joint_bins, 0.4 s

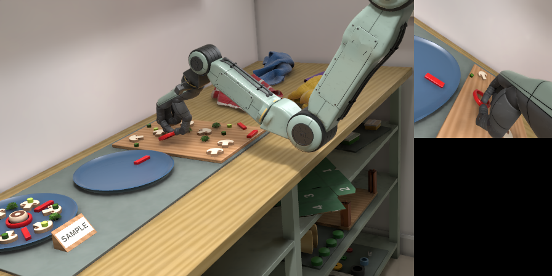R joints 4 26 98 -3 -85 4, 726 -38 46, 3 0 -100, 99 -16 3, 0, tips 22 44 128, 25 66 130, 8 52 83, -13 50 74. Torso joints 603. Base. Camera -275 1278 627, 53 -78 -34, -84 -53 -10

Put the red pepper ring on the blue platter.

103 133 136 112 113 147 1 129 129 128 128 127 128 128 128 128 128 128 128 128 128 128 128
